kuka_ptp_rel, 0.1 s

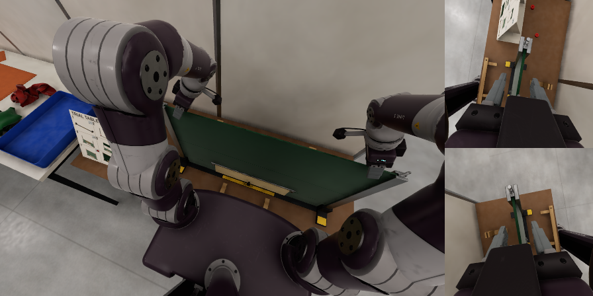R joints 5 7 -1 124 145 -53 -73, 360 -318 1218, 0 -45 -89, -100 0 0, 52. L joints 5 4 3 122 145 -53 -73, 359 317 1219, 1 45 -89, 100 0 1, 52. Torso joints 829. Base. Camera 4 24 1689, 47 18 -86, 35 -93 0

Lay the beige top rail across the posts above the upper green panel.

R: PTP_REL {A1 -0.23, A2 -0.24, A3 -0.55, A4 -0.70, A5 0.56, A6 -1.36, A7 -0.78}
L: PTP_REL {A1 -0.23, A2 -0.21, A3 -0.65, A4 -0.81, A5 0.62, A6 -1.52, A7 -0.89}
